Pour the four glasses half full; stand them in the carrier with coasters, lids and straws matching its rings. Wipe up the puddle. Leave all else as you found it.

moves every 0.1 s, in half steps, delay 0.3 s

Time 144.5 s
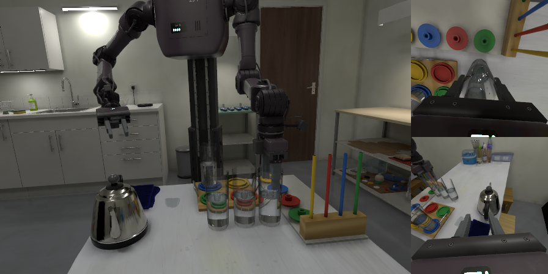C514 R424546452540553425412500453040e374473566 L540575408500600500510500400066e540507498

L484442583
L473460600498504500500
L455476599500508500500
L442488590500512500500
L440496588500516502500
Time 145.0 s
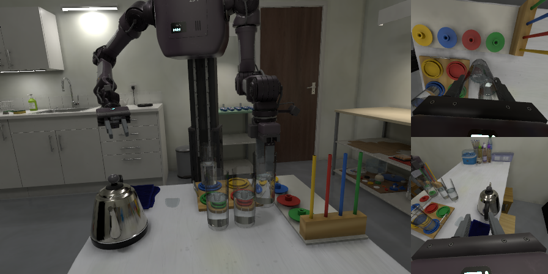C514 R424546451540553425412500453040e374473567 L538566422500600500510500400066e541509510

L448498594500518502500
L467496603502518500500
L487498607502518500500
L503508598500516500500
L508516582500514500500
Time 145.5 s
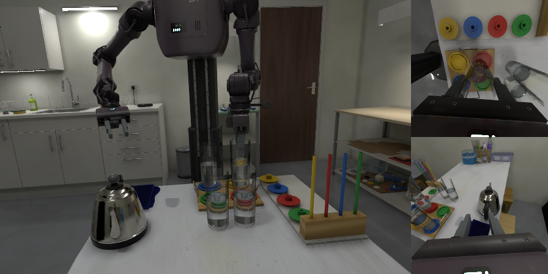C514 R424546451540553425412500453040e374473566 L524564448500600499496499400066e547506534

L507510546
L503502514
hold
hold
L502496502
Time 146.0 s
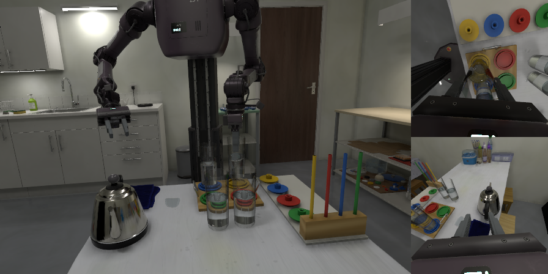C514 R424546452540553425412500453040e375473566 L524567468500600500484500401066e556496551

hold
hold
hold
hold
hold
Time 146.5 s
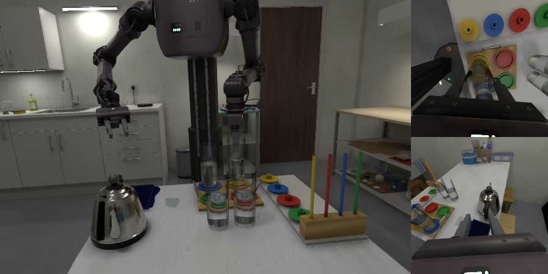C514 R424546452540553425412500453040e375473566 L524567468500600500485500401066e556496551

L502502502
L504508502
L504512502
L502512502
L502512502
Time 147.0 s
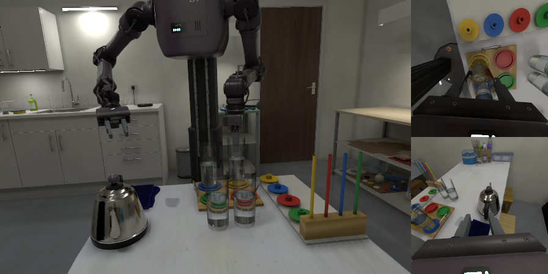C514 R424546451540553425412500453040e375473566 L524568468500600500485500401066e556496551

L502512502
L502506502
hold
L502500502
hold
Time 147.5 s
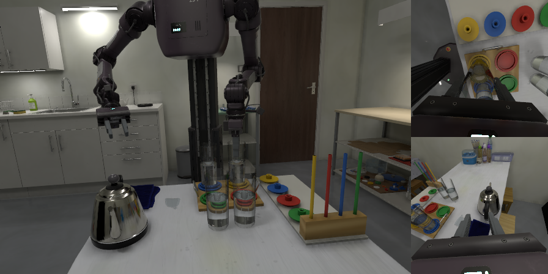C514 R424546452540553425412500453040e375473566 L524571468500600500485500401066e555497551

L502502502500500500517
hold
hold
hold
hold
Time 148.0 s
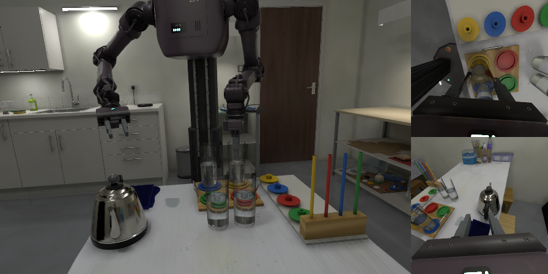C514 R424546452540553425412500453040e375473566 L524571468500600500485500401066e555497551

hold
L502492502
L502456502
L502418498
L497408482500500502503
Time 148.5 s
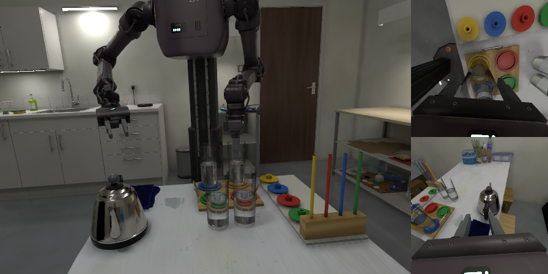C514 R424546451540553425412500453040e375473566 L524572468500600500485500401083e555497551

L489420463
L479452433500500500500
L472484412
L471500402
L471502402
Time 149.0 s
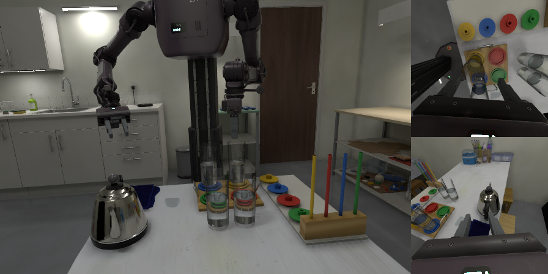C514 R424546452540553425412500453040e375473566 L523552462499600500485500401086e556498548

L471500404
L471498406
L471500404
L471502402
L471504404
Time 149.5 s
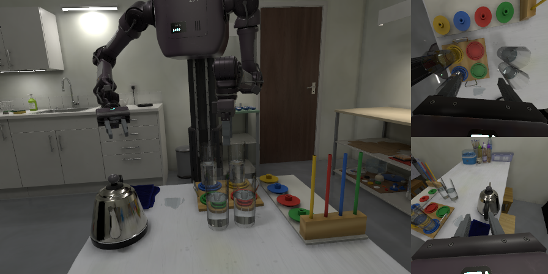C514 R424546451540553425412500453040e375473566 L514552435500600500484500401086e547508521

L474510410
L481534435
L490554465
L497542488
hold
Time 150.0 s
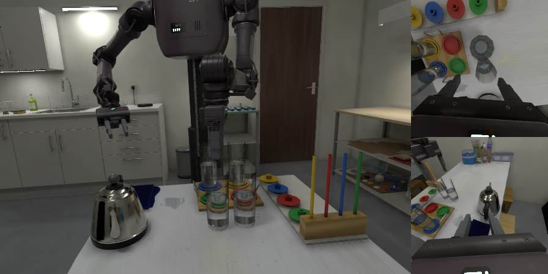C514 R424546451540553425412500453040e374473566 L506553411500600501485501401086e536507496

L502502502
hold
hold
hold
L502512504
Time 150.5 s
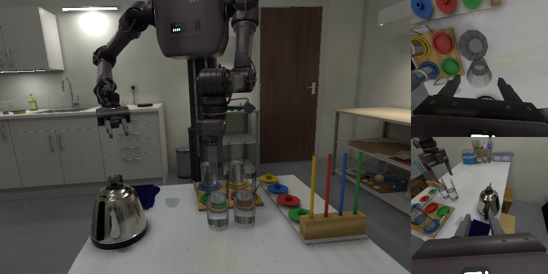C514 R424546452540553425412500453040e374473567 L504562406500600500484500401086e533505491

L502526504
L502540504
L502548502
L504546502
L504534502500500500460
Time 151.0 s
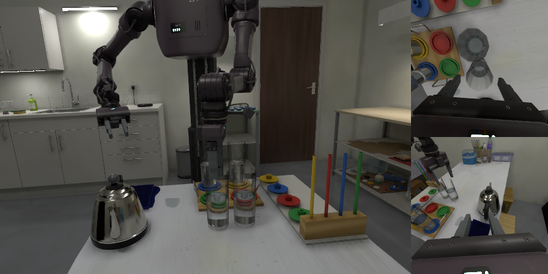C514 R424546452540553425412500453040e374473566 L504566406500600500484500401086e533505492

L502520502500500500460
L502508500498500500460
L502502502498500500460
L502498502500500500460
L502498502500500500490
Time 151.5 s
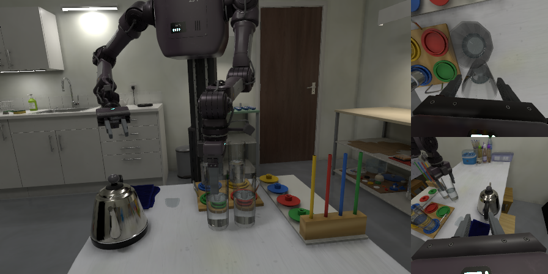C514 R424546451540553425412500453040e374473566 L504575406500600500485500401074e532505491

L502498502500500500490
L502498502500500500490
hold
hold
hold
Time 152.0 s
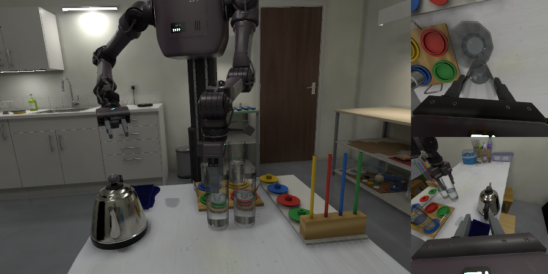C514 R424546452540553425412500453040e374473566 L504575406500600500485500401067e532505491

hold
hold
hold
L498468526
L496440554500502500500
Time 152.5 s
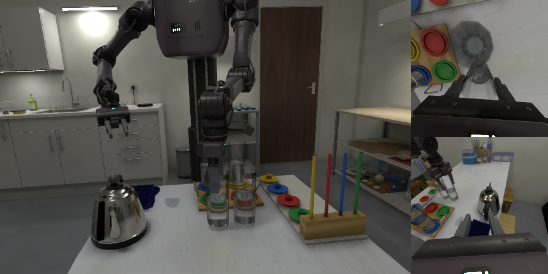C514 R424546452540553425412500453040e374473566 L504575406500600500485500401067e532505491

L494444581500504500500
L493462597500508500500
L493476599500518500500
L496488590500528502500
L499504574500530502500
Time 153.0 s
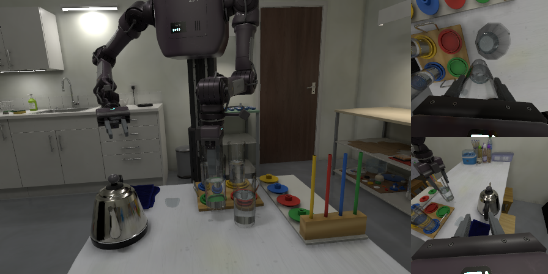C514 R424546451540553425412500453040e374473567 L502566419500600500482500402067e536508501

L500514556500526500500
L500510530500514500500
hold
L502496502500502500500
L502496502
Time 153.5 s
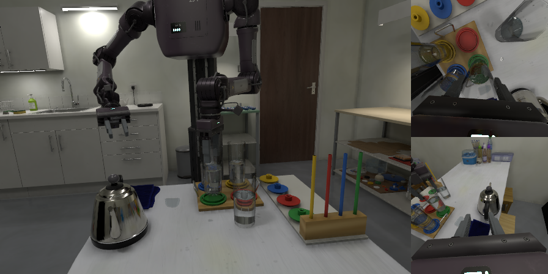C514 R424546452540553425412500453040e374473566 L502567439500600499460499408067e545508518

L502496502500500500500
hold
hold
L500500502
L500506502
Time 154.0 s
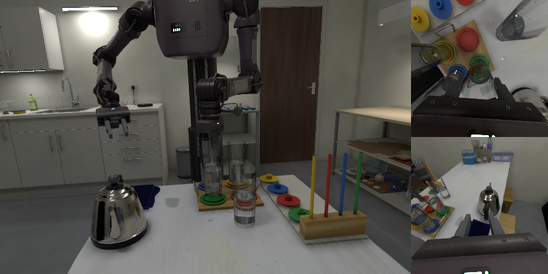C514 R424546451540553425412500453040e374473566 L502567439500600500459500409067e545508519

L502512502
L502514502
L502512502
L502510502
L502506502
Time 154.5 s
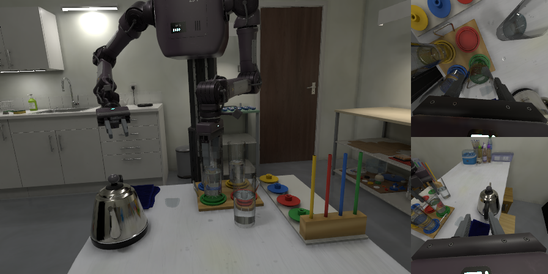C514 R424546452540553425412500453040e374473566 L501569439500600500459500409067e545508519

hold
hold
L502502502500500500516
hold
hold
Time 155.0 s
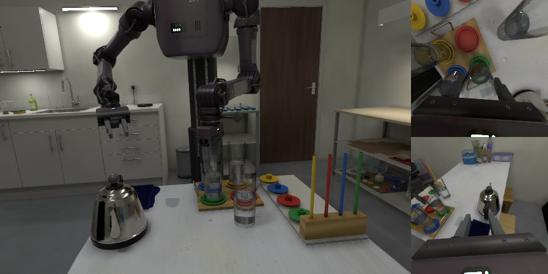C514 R424546452540553425412500453040e374473566 L501571440500600500459500409067e544508519

hold
hold
hold
L502492502
L502454502
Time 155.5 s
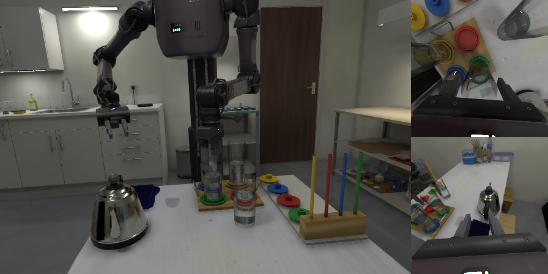C514 R424546452540553425412500453040e375473566 L501572440500600500459500409083e544508519

L504416498500498500500e502500498
L513408485500492500503
L526420470500484500500
L539454449500476500500
L549486432500468500500
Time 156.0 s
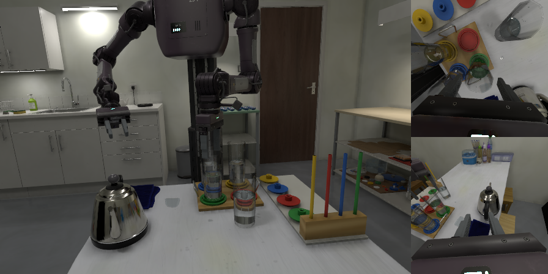C514 R424546452540553425412500453040e375473566 L502560439500600500460500408083e545508519

L553500428502464500500
L553502426500464500500
L555504428498464500500
L551512432498466500500
L539536451500476500500
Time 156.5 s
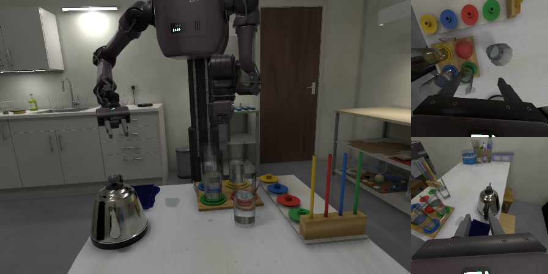C514 R424546451540553425412500453040e375473566 L513552422500600501487501401086e541509509

L524556470500486500500
L511542487498494500500
hold
L502500504
hold
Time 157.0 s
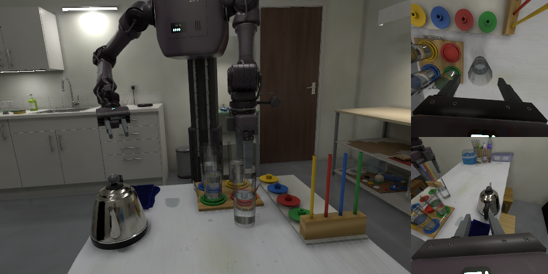C514 R424546451540553425412500453040e374473566 L523561408500600501510501401086e539507497

L502500502
hold
hold
hold
L500512502
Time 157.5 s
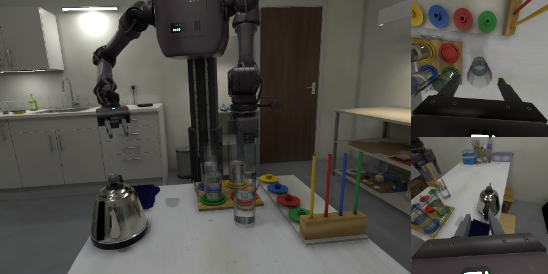C514 R424546452540553425412500453040e374473566 L523561408500600500510500401086e538507497

L500528502
L500540502
L502548500
L502546500
L502536500500500500460
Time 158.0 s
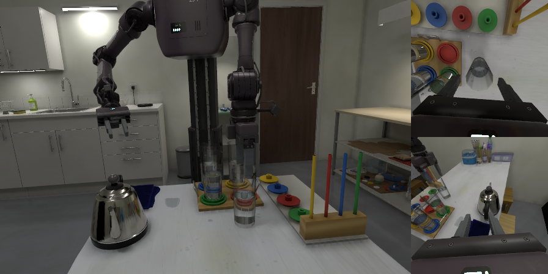C514 R424546452540553425412500453040e374473566 L523566408500600500510500401086e538507497

L502520502500500500460
L502508502500500500460
hold
hold
hold
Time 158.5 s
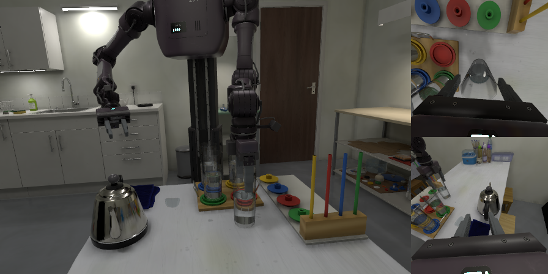C514 R424546451540553425412500453040e374473566 L522575408500600500510500401086e537507496

hold
hold
L502498502500500500460
L502498502498500500490
L502498502500500500490
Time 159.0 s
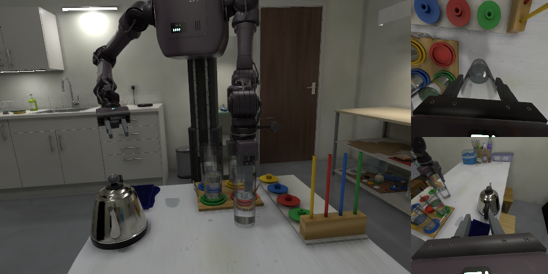C514 R424546452540553425412500453040e374473566 L522575408500600500510500401068e536507496

L502498502500500500490
hold
L502494506
L500468524
L497442546
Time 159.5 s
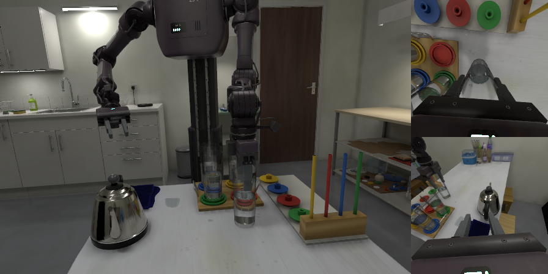C514 R424546452540553425412500453040e374473566 L522576408500600500510500400067e537507496

L495446573
L496462592
L507478600
L520490593
L528504580
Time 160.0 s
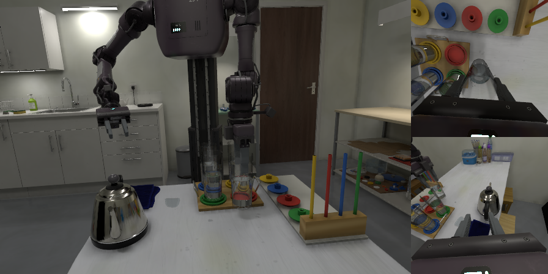C514 R424546451540553425412500453040e374473567 L522566420500600500510499400067e540509506

L526512562
L517510537
L507502514
hold
hold
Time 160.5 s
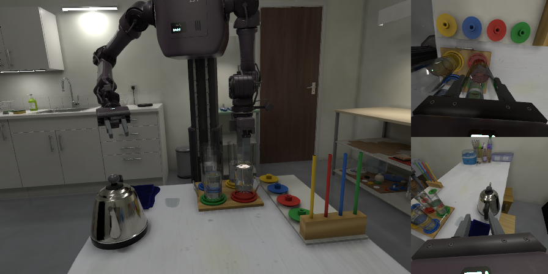C514 R424546452540553425412500453040e374473566 L527566441500600500510500401067e546507528

L502498502
hold
hold
hold
L500500502
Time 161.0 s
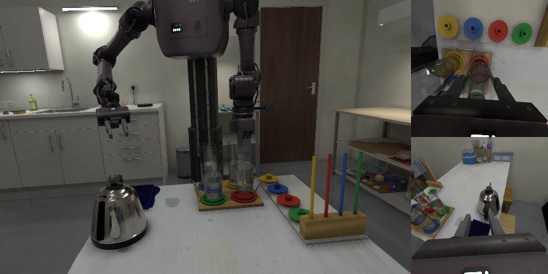C514 R424546451540553425412500453040e375473566 L527567442500600500510500401067e546507530

L498506504
L498510504
L500514504
L502514502
L502512500
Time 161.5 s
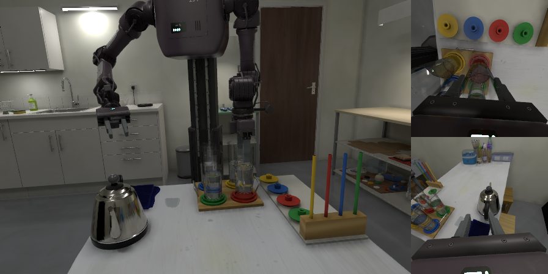C514 R424546451540553425412500453040e374473566 L527568442500600500510500401067e546507530

hold
hold
hold
L502502502500500502516
hold
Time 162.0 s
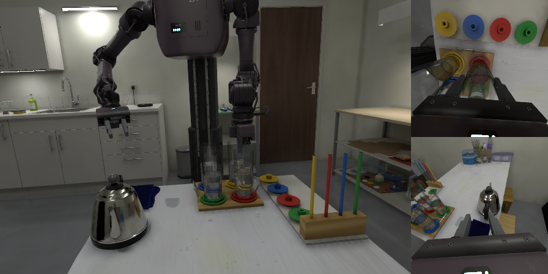C514 R424546452540553425412500453040e374473566 L527572442500600500510500401067e545507530

L502502502500500500500
hold
hold
hold
L502478504
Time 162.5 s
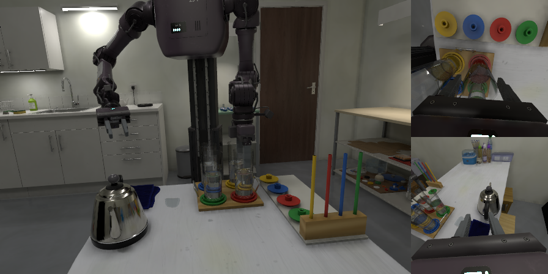C514 R424546452540553425412500453040e375473566 L527572442500600500510500401083e544507530

L502438504
L502412502e520500499
L502406502e518500493
L502428502e511500491
L502466500
